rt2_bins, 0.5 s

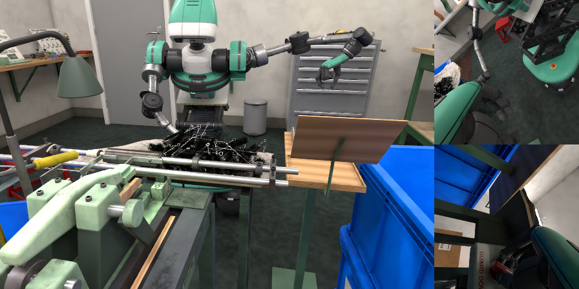R 690 142 601, 100 -9 1, 8 88 47, 3, tips 15 36 124, 25 54 125, 7 54 125, -10 40 62, -21 39 56. L 341 593 849, 1 0 -100, 8 100 0, 24, tips 15 -27 124, 23 -66 125, 7 -67 125, -10 -40 66, -21 -39 60. Base. Camera 1605 247 1092, -92 -10 -39, -10 99 -1

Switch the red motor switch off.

0 128 127 128 36 137 125 255 128 128 128 128 128 128 128 128 128 128 129 125 128 129 125 128 128 128 128 128 128 190 128 128 128 128 128 128 128 128 128 128 128 128 128 128 128 128 128 128
